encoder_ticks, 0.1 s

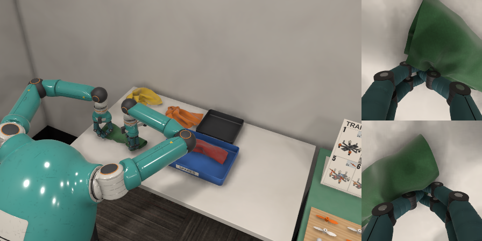R joints 113 58 -67 115 94 -94 -153, 456 -92 19, 0 0 -100, -56 -83 1, 0, tips 0 -5 145, 12 4 146, -12 2 146. L joints 115 54 -69 111 -86 94 12, 466 71 20, 0 0 -100, 33 -94 0, 0, tips 0 4 145, 12 -5 147, -12 -2 146. Torso joints 318. Base. Camera -546 -745 1163, 71 29 -64, 42 -91 5
3329,2703,1287,3352,3117,973,305,0,0,-5,145,12,4,146,-12,2,146,3354,2662,1266,3308,1065,3114,2185,0,0,4,145,12,-5,147,-12,-2,146,318,0,0,2048

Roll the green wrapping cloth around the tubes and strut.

3337,2706,1293,3358,3129,966,334,0,0,21,129,12,-17,135,-12,-17,136,3362,2667,1273,3320,1078,3122,2218,0,0,-20,130,12,15,136,-12,16,136,318,0,0,2048
